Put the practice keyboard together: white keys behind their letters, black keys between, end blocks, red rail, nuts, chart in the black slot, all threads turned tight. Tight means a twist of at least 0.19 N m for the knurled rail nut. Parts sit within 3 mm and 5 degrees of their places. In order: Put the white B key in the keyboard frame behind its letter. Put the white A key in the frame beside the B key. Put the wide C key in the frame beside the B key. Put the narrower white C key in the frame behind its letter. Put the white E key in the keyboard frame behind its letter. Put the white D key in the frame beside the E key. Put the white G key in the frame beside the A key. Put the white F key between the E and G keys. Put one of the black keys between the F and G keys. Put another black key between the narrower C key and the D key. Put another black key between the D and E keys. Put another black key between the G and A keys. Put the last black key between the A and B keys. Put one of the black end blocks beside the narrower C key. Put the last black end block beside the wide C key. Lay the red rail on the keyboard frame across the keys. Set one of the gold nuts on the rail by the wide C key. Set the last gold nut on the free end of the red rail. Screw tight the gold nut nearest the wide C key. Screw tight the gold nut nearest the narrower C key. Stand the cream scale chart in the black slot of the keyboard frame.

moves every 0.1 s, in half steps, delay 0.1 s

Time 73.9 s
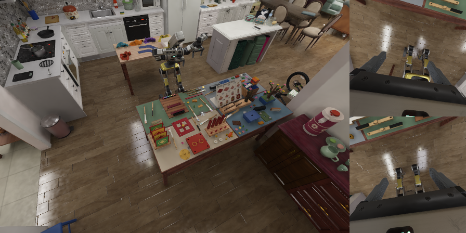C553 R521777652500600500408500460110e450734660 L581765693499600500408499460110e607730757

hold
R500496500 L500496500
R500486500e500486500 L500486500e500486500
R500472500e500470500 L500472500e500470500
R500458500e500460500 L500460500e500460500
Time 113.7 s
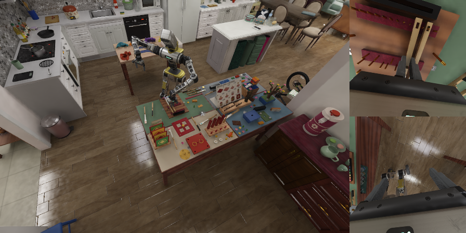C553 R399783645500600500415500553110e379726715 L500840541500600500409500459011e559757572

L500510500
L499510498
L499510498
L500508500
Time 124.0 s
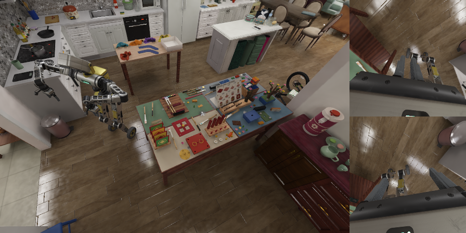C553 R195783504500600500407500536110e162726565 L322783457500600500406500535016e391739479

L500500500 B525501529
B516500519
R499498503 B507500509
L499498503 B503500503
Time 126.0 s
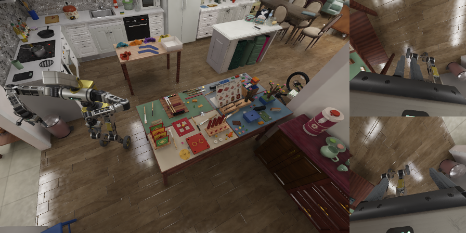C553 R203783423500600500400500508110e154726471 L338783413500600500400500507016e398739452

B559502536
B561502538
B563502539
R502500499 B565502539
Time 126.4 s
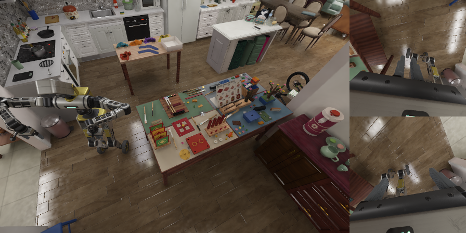C553 R213783389500600500400500496110e158726430 L348783394500600500400500496016e402739440

B567503540
B569503542
B571503543
B572503544
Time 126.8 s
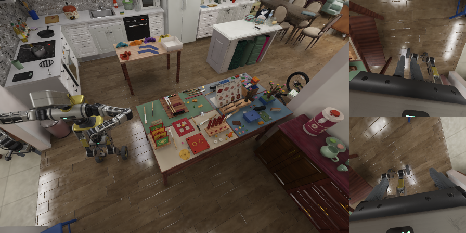C553 R228783352500600500401500484110e169726385 L361783374500600500401500484016e409739426

B572503544
B573503545
L501500502 B574503545
B575503546
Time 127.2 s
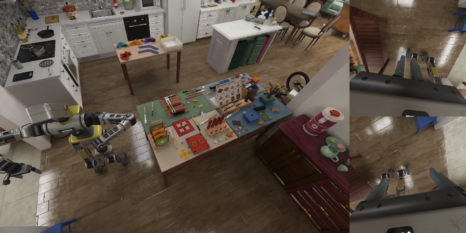C553 R249783314500600500404500470110e186726339 L378783354500600500405500470016e419739412

B575503546
B575503546
B575503545
B575503545
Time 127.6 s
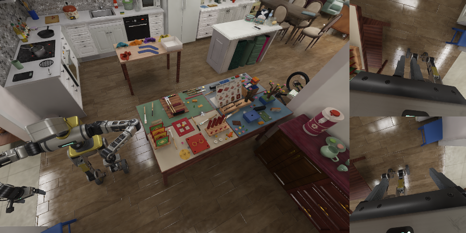C553 R276783279500600500410500457110e210726294 L398783337500600500410500457016e430739400

B574503545
B573503545
B572503544
B571503543
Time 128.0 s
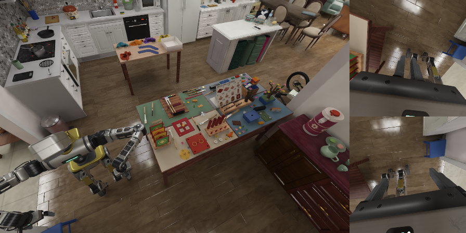C553 R307783248500600500416500445110e239726255 L420783322500600500416500445016e443739389

B570503543
B568503542
B566503541
B565502539
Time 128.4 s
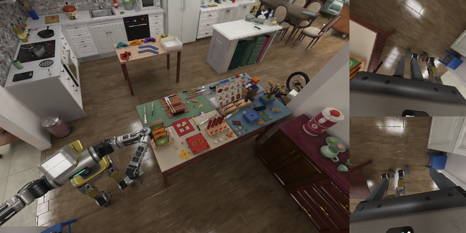C553 R340783223500600500424500435110e272726221 L442783312500600500424500435016e456739382

B563502538
B560502537
B557502535
B555501533
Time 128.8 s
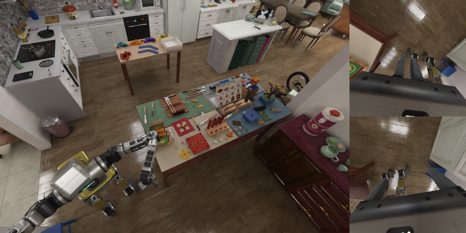C553 R372783205500600500432500426110e303726196 L463783305500600500432500426016e469739376

B553501532
B550502531
B547502529
B543501526
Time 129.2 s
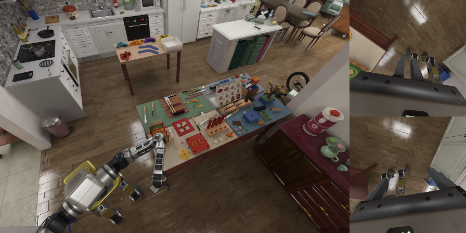C553 R400783193500600500440500420110e332726177 L481783301500600500440500420016e479739372

B540500524
B537501522
B533501521
B530501519
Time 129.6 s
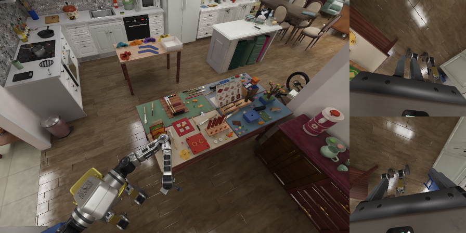C553 R422783185500600500446500416110e354726165 L495783299500600500446500416016e488739370

R496500500 L499500498 B526500516
R497500499 B522500513
B518500511
B515500509
